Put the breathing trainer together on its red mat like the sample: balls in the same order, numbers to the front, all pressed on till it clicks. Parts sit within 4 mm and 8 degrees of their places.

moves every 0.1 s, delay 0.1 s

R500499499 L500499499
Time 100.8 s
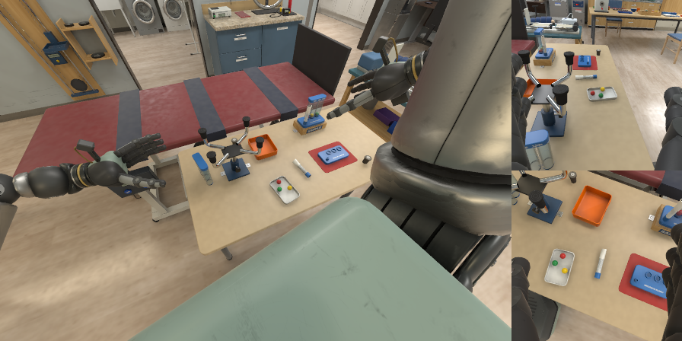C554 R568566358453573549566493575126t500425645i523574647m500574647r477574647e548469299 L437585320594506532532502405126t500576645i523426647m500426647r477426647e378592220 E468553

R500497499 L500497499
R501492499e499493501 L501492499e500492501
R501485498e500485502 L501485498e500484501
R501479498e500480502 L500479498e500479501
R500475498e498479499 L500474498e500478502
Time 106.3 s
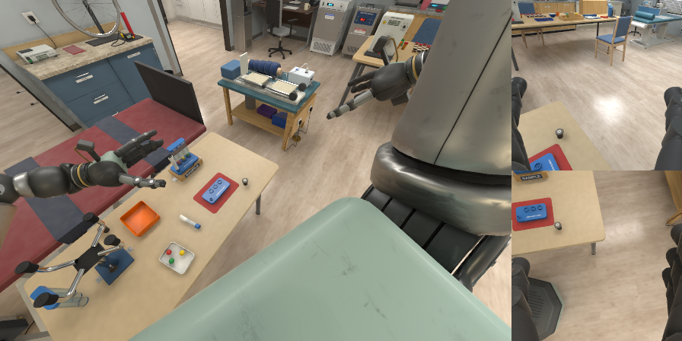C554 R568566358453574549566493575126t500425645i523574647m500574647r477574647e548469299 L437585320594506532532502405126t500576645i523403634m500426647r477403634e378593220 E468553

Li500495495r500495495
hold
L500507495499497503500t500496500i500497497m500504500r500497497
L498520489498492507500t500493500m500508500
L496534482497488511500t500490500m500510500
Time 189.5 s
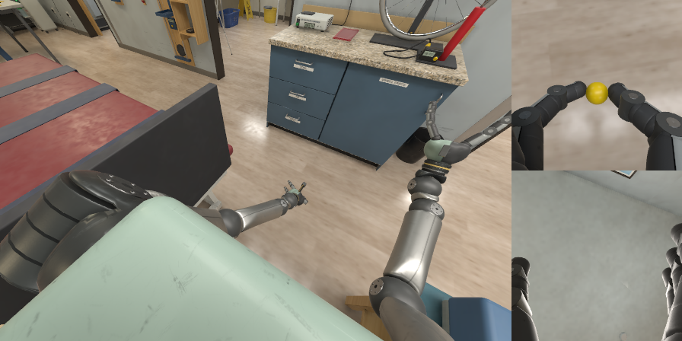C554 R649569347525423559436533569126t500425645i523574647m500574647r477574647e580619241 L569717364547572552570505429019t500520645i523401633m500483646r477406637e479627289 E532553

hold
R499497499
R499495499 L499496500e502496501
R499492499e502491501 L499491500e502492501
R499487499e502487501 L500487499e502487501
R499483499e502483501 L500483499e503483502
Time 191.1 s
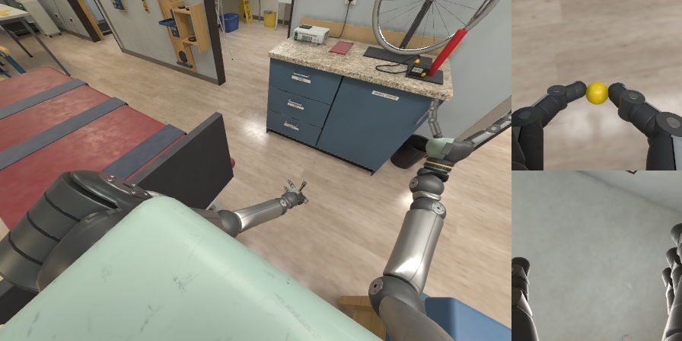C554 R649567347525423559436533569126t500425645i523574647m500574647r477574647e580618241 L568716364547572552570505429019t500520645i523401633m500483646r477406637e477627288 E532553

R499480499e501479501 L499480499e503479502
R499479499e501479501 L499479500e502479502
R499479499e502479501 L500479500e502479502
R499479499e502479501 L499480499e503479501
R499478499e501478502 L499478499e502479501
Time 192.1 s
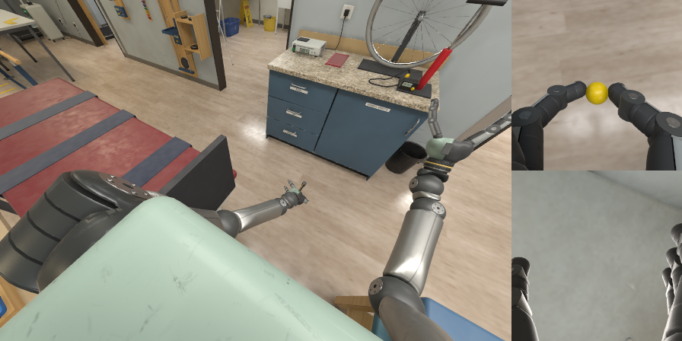C554 R649567347525423559436533569126t500425645i523574647m500574647r477574647e580618241 L568716364547572552570505429019t500520645i523401633m500483646r477406637e477627288 E532553

R499479499e502478501 L499478500e503478501
R499477499e502478502 L499477499e502478501
R499477499e501478502 L499478499e502479502
R499478499e502478502 L499479500e502479502
R499480499e502479501 L499479500e503478502
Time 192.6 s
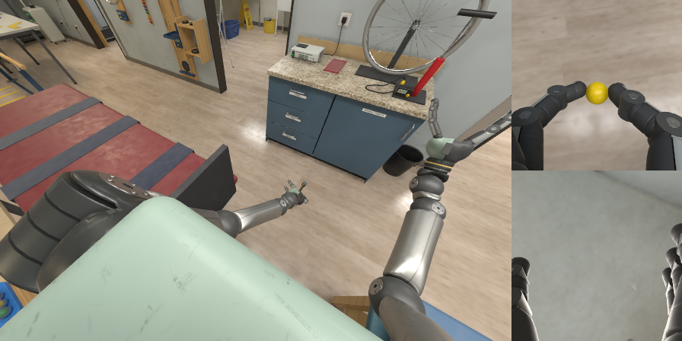C554 R649567347525423559436533569126t500425645i523574647m500574647r477574647e580618242 L568716364547572552570505429019t500520645i523401633m500483646r477406637e477627288 E532553

R499480499e502478501 L500479499e503478502
R499479499e502478501 L500479499e503478502
R499479499e502478501 L499480500e504478502
R498484499e502479501 L499484499e506477503
R498488499e502483501 L499488499e507481503
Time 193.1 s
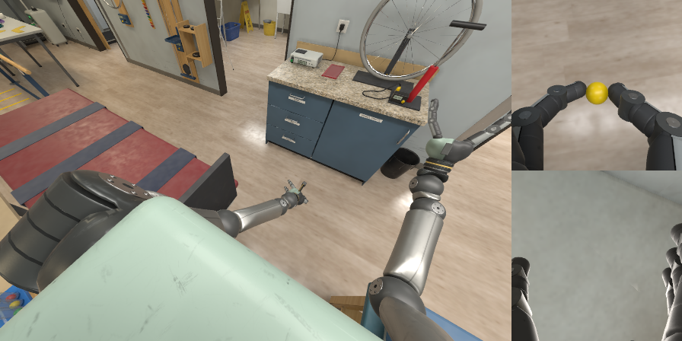C554 R649568347525423559436533570126t500425645i523574647m500574647r477574647e580618241 L568716364547572551570505429019t500520645i523401633m500483646r477406637e478626288 E532553

R499493499e502490501 L500492500e505489502
Le502497502
hold
hold
hold
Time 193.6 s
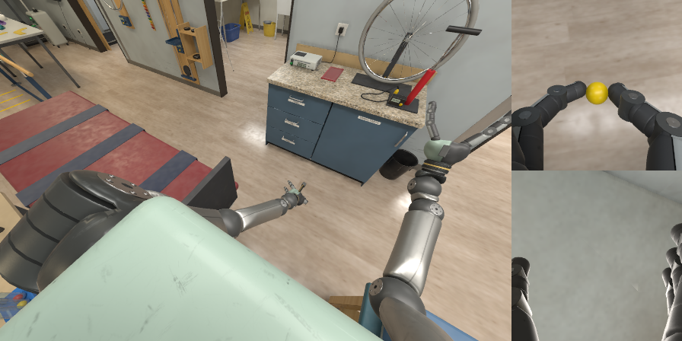C554 R649569347525423559436533569126t500425645i523574647m500574647r477574647e580619241 L569717364547572552570505429019t500520645i523401633m500483646r477406637e478627288 E532553

hold
hold
B498500500
B493500500
B487500500
B482500500
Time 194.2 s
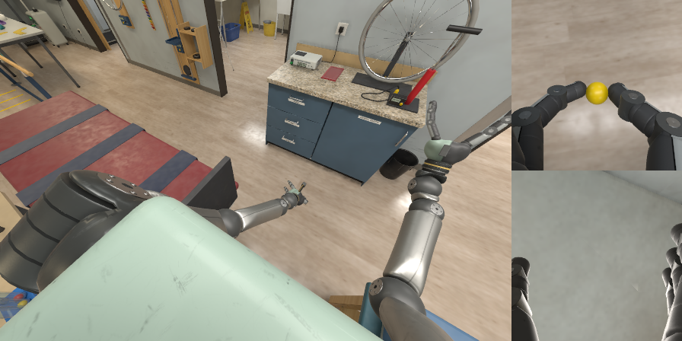C554 R648569347525423559436533569126t500425645i523574647m500574647r477574647e579619239 L568717363547572551570505429019t500520645i523401633m500483646r477406637e477627286 E532553

B478501500
B474501500
B469500500
B465500500
B461501500
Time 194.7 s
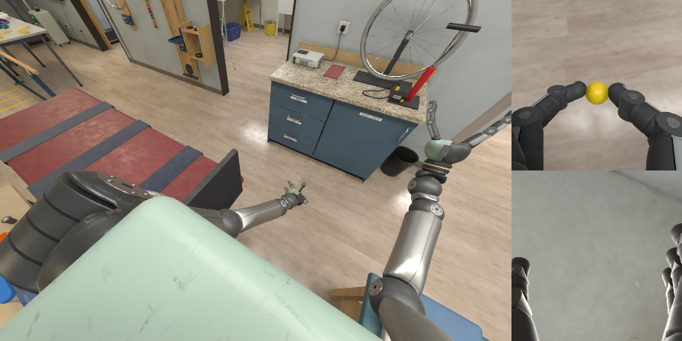C554 R648569347525423559436533569126t500425645i523574647m500574647r477574647e579619238 L568717363547572551570505429019t500520645i523401633m500483646r477406637e477627286 E532553

B457501499
L498498499 B453500499
B450500500
B446501500
B442501500
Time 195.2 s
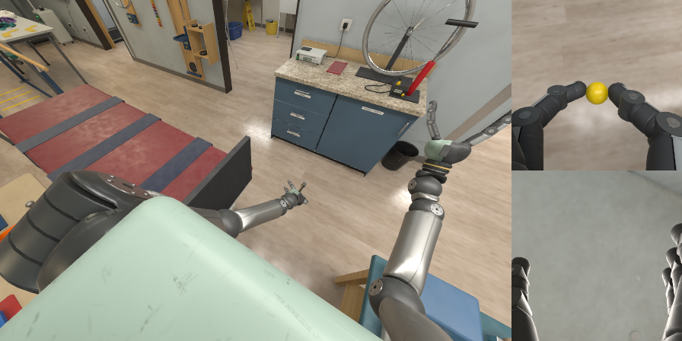C554 R648569347525423559436533569126t500425645i523574647m500574647r477574647e578619238 L568717363547572551570505429019t500520645i523401633m500483646r477406637e476627285 E532553

B440501500
B437501500
B436501499
B433501499
B430501500
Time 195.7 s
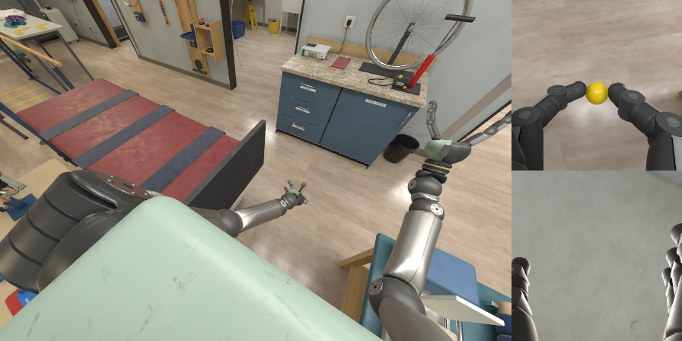C554 R649569347525423559436533569126t500425645i523574647m500574647r477574647e578619237 L568717363547572551570505429019t500520645i523401633m500483646r477406637e476627284 E532553

B430501500
B428501500
B427501500
B427501500
B427501499
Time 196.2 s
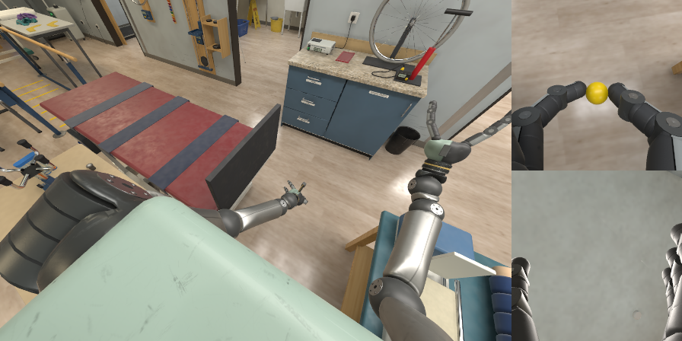C554 R649569347525423559436533569126t500425645i523574647m500574647r477574647e578619237 L568717364547572552570505429019t500520645i523401633m500483646r477406637e476627285 E532553

B427501499
B426501500
B429501500
B429501500
B430501500
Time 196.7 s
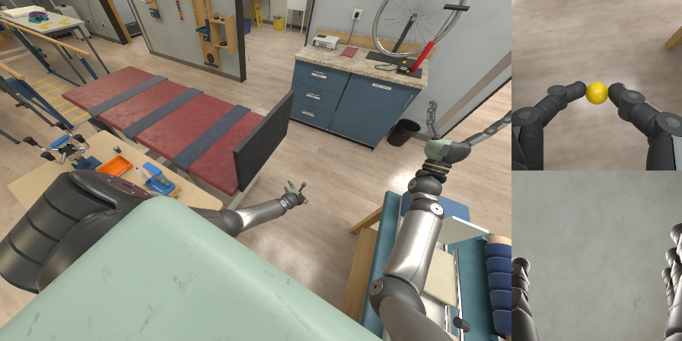C554 R649569347525423559436533570126t500425645i523574647m500574647r477574647e578619238 L569717364547572552570505429019t500520645i523401633m500483646r477406637e476627285 E532553

B431501500
B433501499
B436501499
B438501500
B440501500
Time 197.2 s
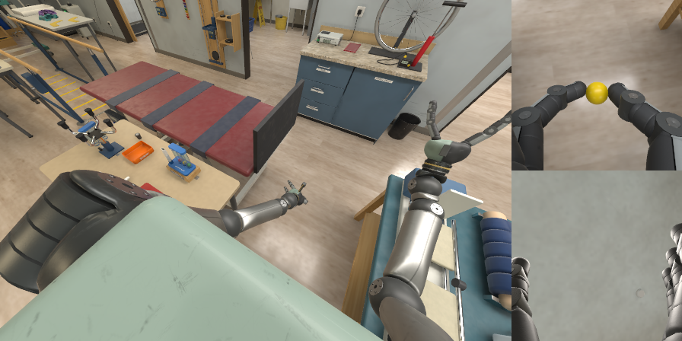C554 R649569347525423559436533569126t500425645i523574647m500574647r477574647e578619238 L569717364547572552570505429019t500520645i523401633m500483646r477406637e476627286 E532553

B445501500
B447501500
B450500500
B455500500
B459501500
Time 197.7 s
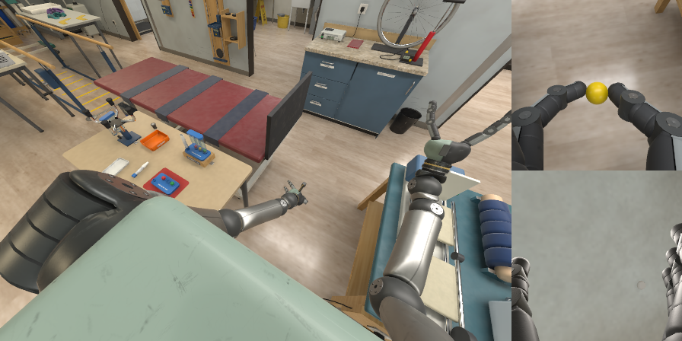C554 R649569348525423559436533570126t500425645i523574647m500574647r477574647e580619240 L569717364547572552570505429019t500520645i523401633m500483646r477406637e477627287 E532553

R500500501 B462501499
B468500499
B472500500
B476500500
B480500500
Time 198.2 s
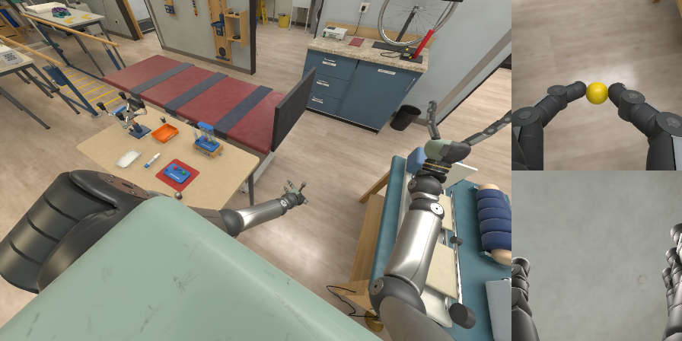C554 R649569348525423559436533569126t500425645i523574647m500574647r477574647e580619241 L569717364547572552570505429019t500520645i523401633m500483646r477406637e478627288 E532553

B485500500
B490501500
B495501500
hold
hold
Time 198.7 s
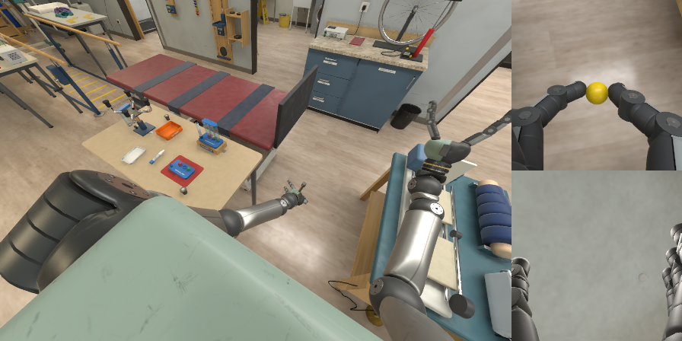C554 R649569348525423559436533569126t500425645i523574647m500574647r477574647e581619242 L569717364547572552570505429019t500520645i523401633m500483646r477406637e479627289 E532553

hold
hold
hold
hold
hold
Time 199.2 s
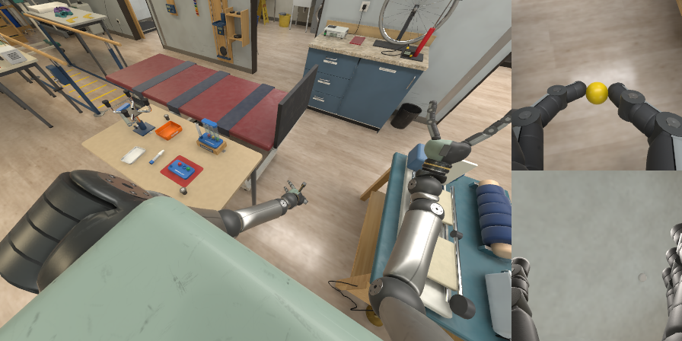C554 R649569347525423559436533569126t500425645i523574647m500574647r477574647e580619241 L569717364547572552570505429019t500520645i523401633m500483646r477406637e478627288 E532553

hold
hold
hold
L496484498500499500500
L492468497500497500500
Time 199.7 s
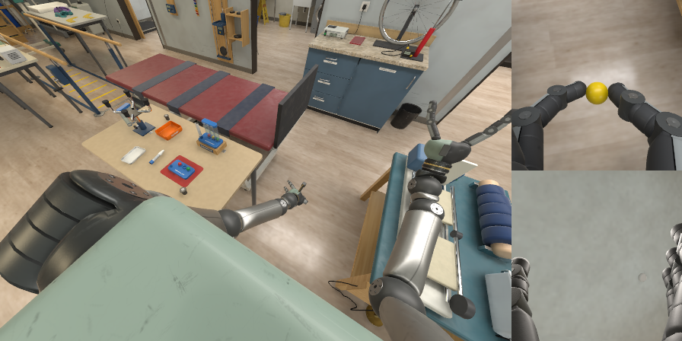C554 R649569347525423559436533569126t500425645i523574647m500574647r477574647e580619241 L568716364547572552570505429019t500520645i523401633m500483646r477406637e475628287 E532553

L489457497500496500500
L489451496500496500500e475507490
L488448497500495500500e477505493
L488448497500495500500e482504495
L485450497500494500500e484502496
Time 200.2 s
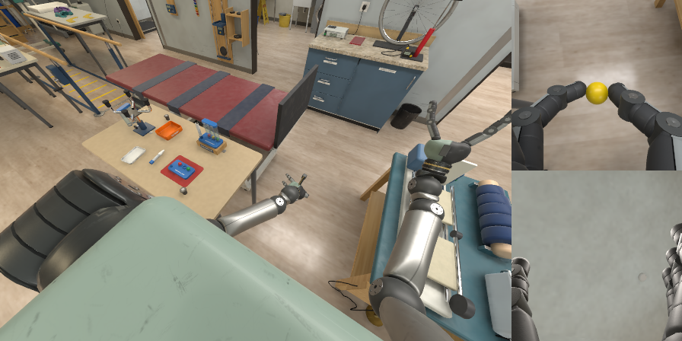C554 R649569347525423559436533569126t500425645i523574647m500574647r477574647e580619241 L563691362542572555576505435019t500520645i523401633m500483646r477406637e462632281 E532553

L479451498500493500500e483501499
L470458501500491500500e480500501
L461467504500490500500e477500502
L455477507501489500500e474499502
L451487508500488500500e473498501
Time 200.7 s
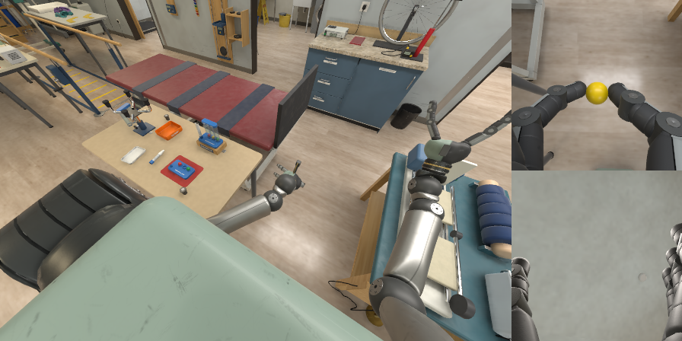C554 R649569347525423559436533569126t500425645i523574647m500574647r477574647e580619241 L546669363533572561585505448019t500520645i523401633m500483646r477406637e449633281 E532553

L449493509500488500500e473497498
L449497510500489500500e474497496
L448499510500489500500
L449499509501489500500
L449499509501488500500
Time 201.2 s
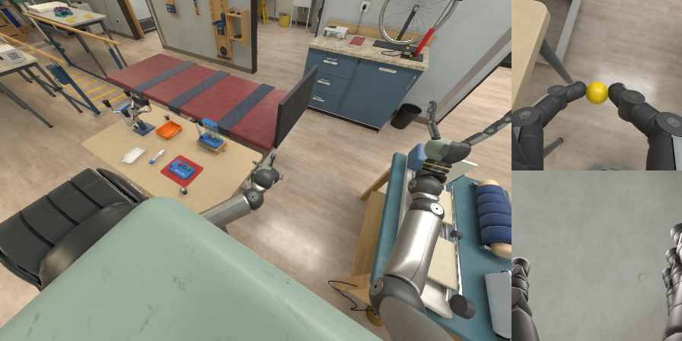C554 R649569347525423559436533569126t500425645i523574647m500574647r477574647e581619241 L518667369520572566594504467019t500520645i523401633m500483646r477406637e434631277 E532553

L449499510500488501500e479495495
L450498510500489501500e481494494
L450498510500489500500e483495491
L449498509500488500500e485496489
L449499509500488500500e488497489
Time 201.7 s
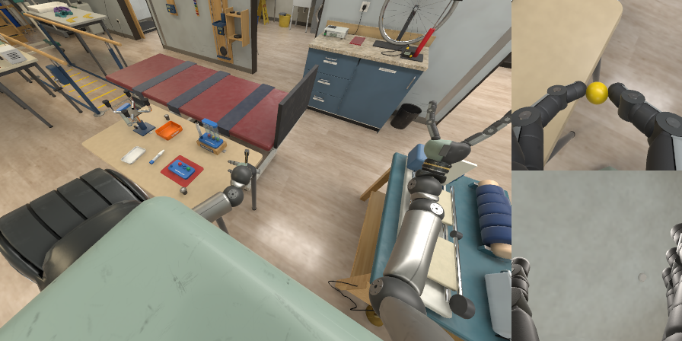C554 R649569348525423559436533569126t500425645i523574647m500574647r477574647e581619241 L489666375505572569599504489019t500520645i523401633m500483646r477406637e423628271 E532553

L449498510500489500500e491498489
L449498510500489501500e493498490
L449498510500489501500e496499491
L449499510500488500500e498499491
L450499509500488500500e500500494
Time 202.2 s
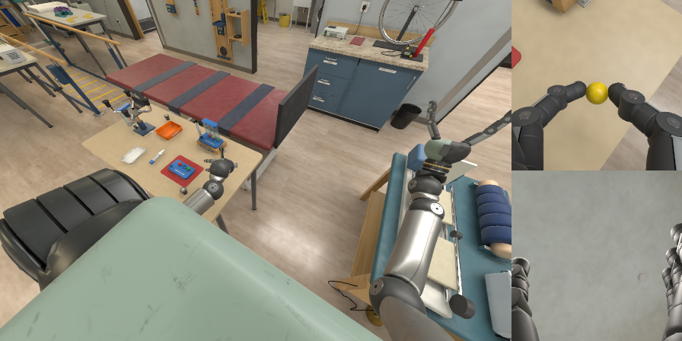C554 R649569348525423559436533569126t500425645i523574647m500574647r477574647e581619241 L461666381490573568599504510019t500520645i523401633m500483646r477406637e420628264 E532553

L448498509501488500500e501501496
L448499510501489500500e502502498
L449499510500489501500e503501503
L450501511500488501500e504501507
L450505511500488500500e503501510
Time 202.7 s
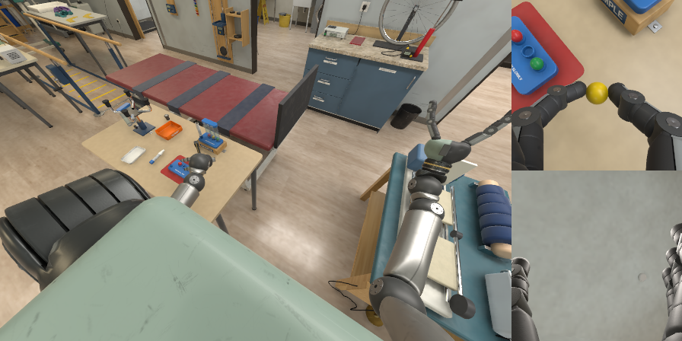C554 R649569348525423559436533569126t500425645i523574647m500574647r477574647e581619241 L432667387476573564595504532019t500520645i523401633m500483646r477406637e422628263 E532553

L452510512500489500500e502501513
L453515513500489500500e502500517
L459519513501490500500
L465522512501491501500
L475522508500493501500
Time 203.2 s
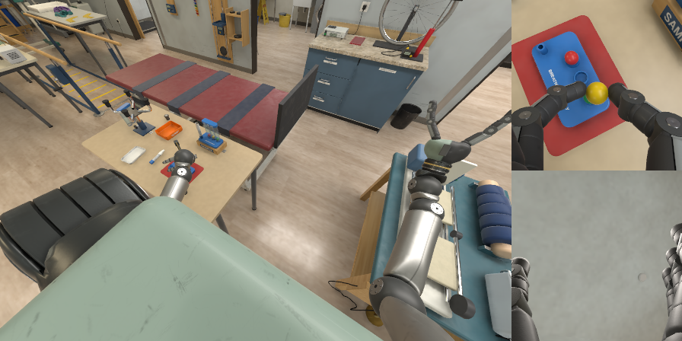C554 R649568348525423559436533569126t500425645i523574647m500574647r477574647e581619241 L407676394464573558586503550019t500520645i523401633m500483646r477406637e424629271 E532553

L485520505500496500500
L493512502500498500500
hold
hold
hold
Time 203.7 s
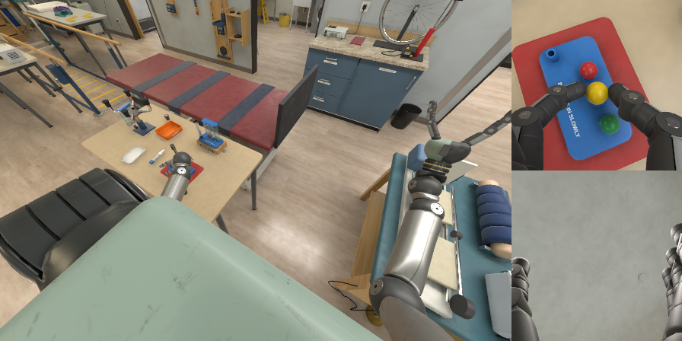C554 R649569347525423559436533569126t500425645i523574647m500574647r477574647e581619241 L401683397460573555583504555019t500520645i523401633m500483646r477406637e425629274 E532553

hold
hold
L500498498
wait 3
L501509500
L502518502e502499508
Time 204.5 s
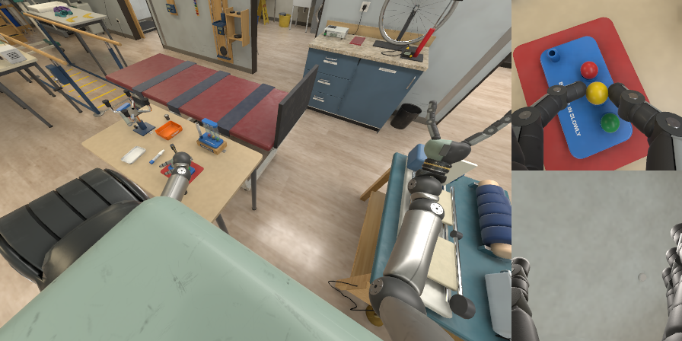C554 R649568348525423559436533569126t500425645i523574647m500574647r477574647e581619241 L401683397460573555583504555019t500520645i523401633m500483646r477406637e426629275 E532553

L501519502
L500512501r500496497
L501507498t500499500m500501500r500499499
Lt500501500m500499500r500500501
Lr500501501
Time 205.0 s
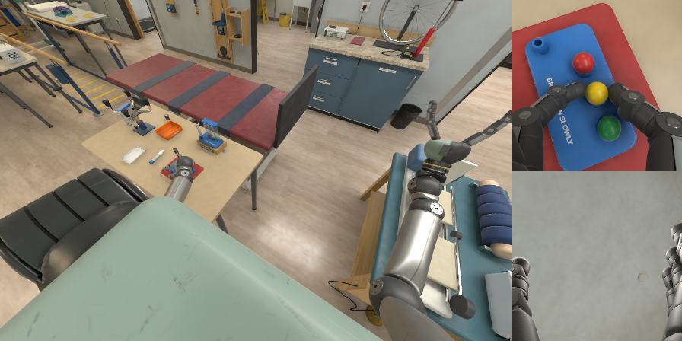C554 R649569348525423559436533569126t500425645i523574647m500574647r477574647e581619241 L401691397460573555583504555019t500520645i523401633m500483646r477405636e427629276 E532553

Lt500502500m500499500r500501501
Lt500502500m500499500
Lt500503500m500497500
hold
Li500499499r500497498
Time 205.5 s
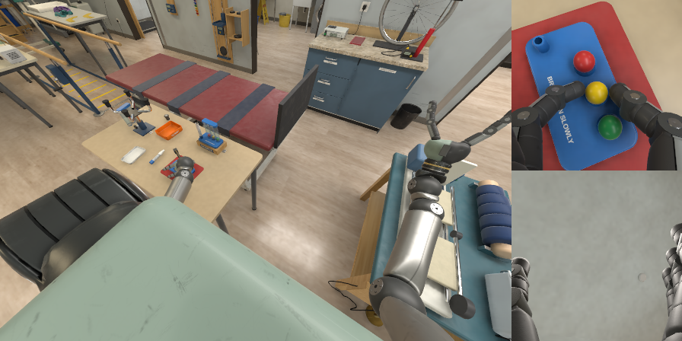C554 R649569348525423559436533569126t500425645i523574647m500574647r477574647e581619241 L401691397460573555583504555026t500523645i523401633m500479646r477406637e427629276 E532553

Li500497498r500494495
Li500497497m500499500
hold
Li500497497
Lr500496497
hold
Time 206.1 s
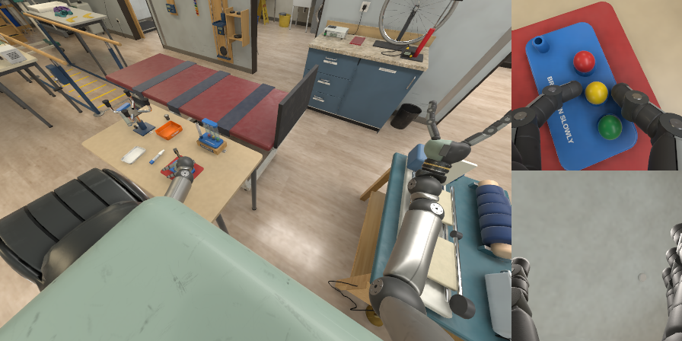C554 R649569348525423559436533569126t500425645i523574647m500574647r477574647e581619241 L401691397460573555583504555027t500523645i523398630m500478646r477403634e427629276 E532553

L500496499t500502500m500498500r500496496
L500485499r500497497
L502472499500502500500
L508463497501510500500t500504500m500496500e492500486
L514460495502518500500t500507500m500493500r500499499e494501479
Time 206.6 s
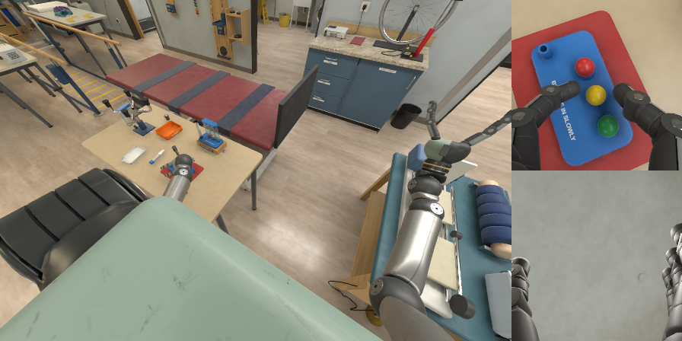C554 R649569347525423559436533569126t500425645i523574647m500574647r477574647e581619241 L402683397462573557585503552031t500525645i523397629m500476647r477398630e424629272 E532553

L518462494502523500500t500510500m500490500e501502479
L522464494501526500500t500512500m500488500e506503486
L524466494501528500500t500513500m500488500e507503494
L525467494502528500500t500513500m500488500e504502504
L526468494502528499500t500513500m500488500e498499513
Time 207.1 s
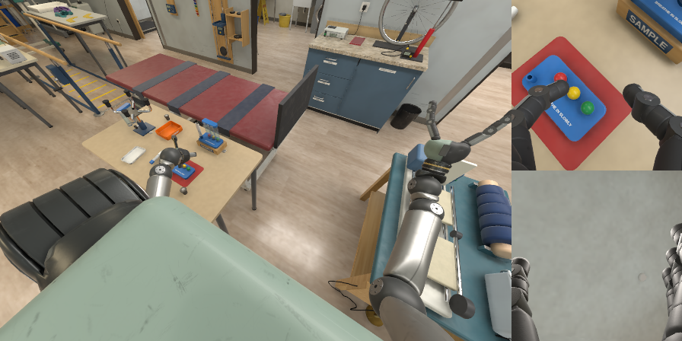C554 R649569348525423559436533569126t500425645i523574647m500574647r477574647e581619241 L414663395492571570600503509058t500538645i523397629m500463647r477398629e426630266 E532553

L527468494501528499500t500513500m500488500e489494521
L528468494501529499500t500513500m500487500
L528469495501529498500t500513500m500488500e468482525
L530469495500528498500t500513500m500488500e452471522
L531470494500528498500t500514500m500488500e444462520
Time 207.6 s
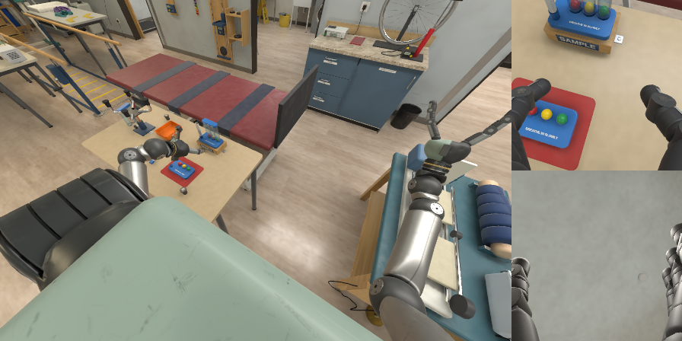C554 R649569348525423559436533569126t500425645i523574647m500574647r477574647e581619241 L430646392529568567590503457093t500555646i523397629m500445647r477398629e412622276 E532553

L530472494500529497500t500512499m500490499e448457522
L530472495500529497500e454453526
L530472496500528498500t500504499e460448530
L529473496500528498500m500498500e467445533
L527474496500528497500t500501500e476444536
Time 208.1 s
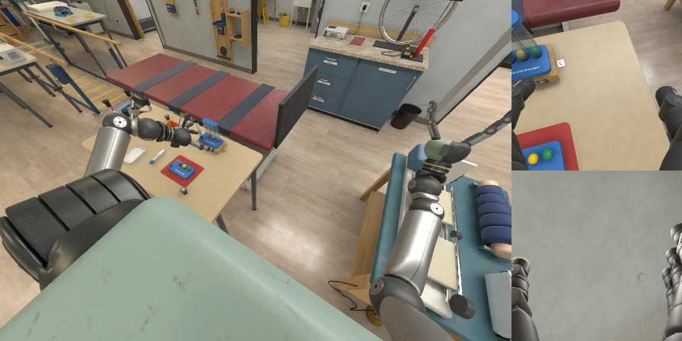C554 R649569348525423559436533569126t500425645i523574647m500574647r477574647e581619241 L446631389561567543556502417116t500568645i523397629m500434646r477398629e388596290 E532553

L525476496499526497500e484444537
L522478497499523498500e489442536
L518482497500521498500e496448532
L514485497500517498500e502458527
L510488497500513499500
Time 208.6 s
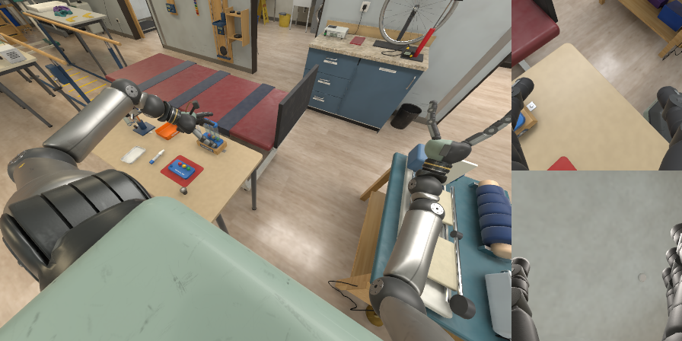C554 R649568347525423559436533569126t500425645i523574647m500574647r477574647e581619241 L458619387575565512515500401118t500569645i523397629m500433646r477398629e384569307 E532553

L505492497500507499500
hold
hold
L500499498500500500500
hold
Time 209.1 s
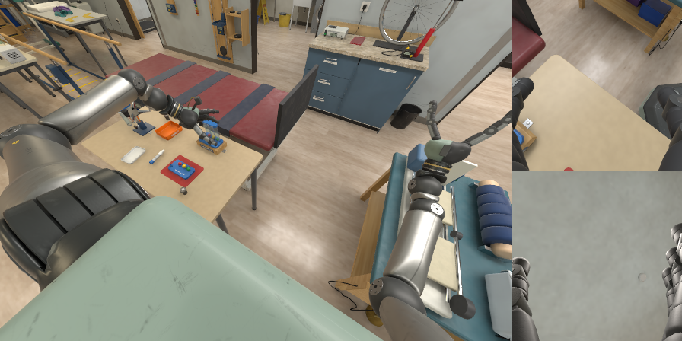C554 R649569347525423559436533569126t500425645i523574647m500574647r477574647e581619241 L460617386577564505507500400118t500569645i523397629m500433646r477398629e384564310 E532553

hold
hold
hold
L499498496
hold
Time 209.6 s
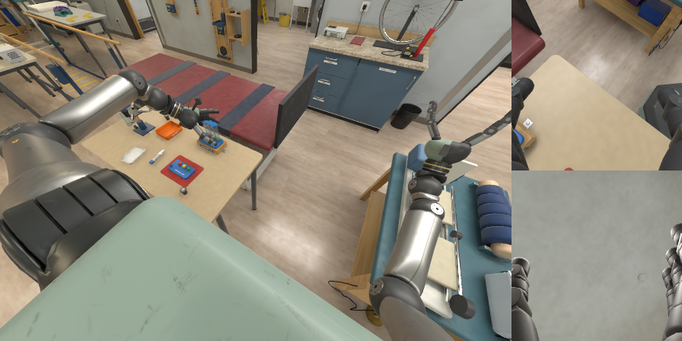C554 R649569347525423559436533569126t500425645i523574647m500574647r477574647e581619241 L460617386577564505507500400118t500569645i523397629m500433646r477398629e384564310 E532553

hold
hold
hold
B497506500
B493516500
B488527500
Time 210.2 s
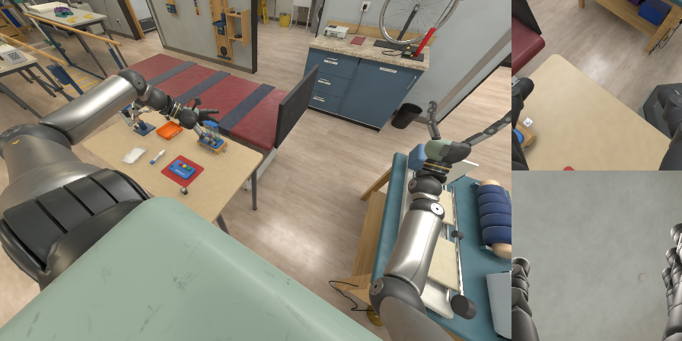C554 R648569347525423559436533569126t500425645i523574647m500574647r477574647e579619241 L459617386576565505507500400118t500569645i523397629m500433646r477398629e382564310 E532553

B484537500
B480546500
B477552501
B475556501
B475556500
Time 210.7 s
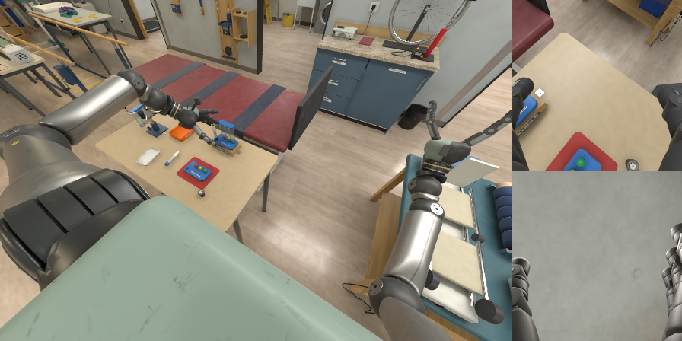C554 R649568347524423559436533569126t500425645i523574647m500574647r477574647e581619241 L459617386577564505507500400118t500569645i523397629m500433646r477398629e384564309 E532553

B475556500
B477553500
L501499497 B480546500
B482540500
B486530500
